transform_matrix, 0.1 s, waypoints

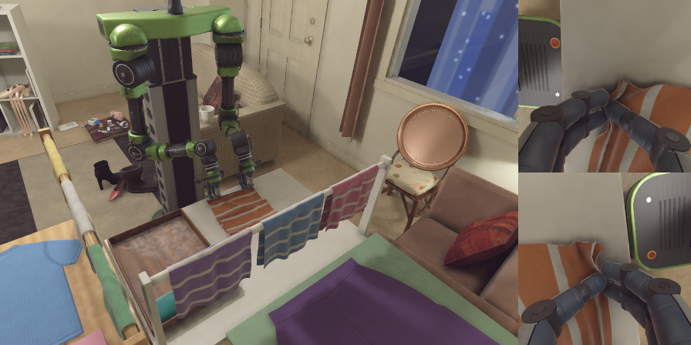R 387 -58 20, -3 0 -100, -100 9 3, 0, tips 0 -8 146, 12 5 147, -12 5 147. L 404 105 20, -3 0 -100, 100 0 -3, 0, tips 0 9 145, 12 -5 147, -12 -4 147. Base. Camera 1388 -613 1004, -63 51 -59, 60 80 5
right matrix: -0.090 -0.995 -0.034 0.387 -0.996 0.090 0.005 -0.058 -0.002 0.034 -0.999 0.020; gripper: 0.000; thumb: 0.000 -0.008 0.146; index: 0.012 0.005 0.147; middle: -0.012 0.005 0.147
left matrix: 0.005 0.999 -0.031 0.404 1.000 -0.005 0.000 0.105 0.000 -0.031 -1.000 0.020; gripper: 0.000; thumb: 0.000 0.009 0.145; index: 0.012 -0.005 0.147; middle: -0.012 -0.004 0.147
base: 0.000 0.000 0.000

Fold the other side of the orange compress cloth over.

right matrix: -0.090 -0.995 -0.033 0.394 -0.996 0.090 0.001 -0.057 0.002 0.033 -0.999 0.039; thumb: 0.000 0.014 0.133; index: 0.012 -0.013 0.137; middle: -0.012 -0.013 0.138
left matrix: 0.003 1.000 -0.028 0.411 1.000 -0.003 0.000 0.106 0.000 -0.028 -1.000 0.039; thumb: 0.000 -0.012 0.134; index: 0.012 0.014 0.138; middle: -0.012 0.014 0.138
base: -0.001 0.000 0.000
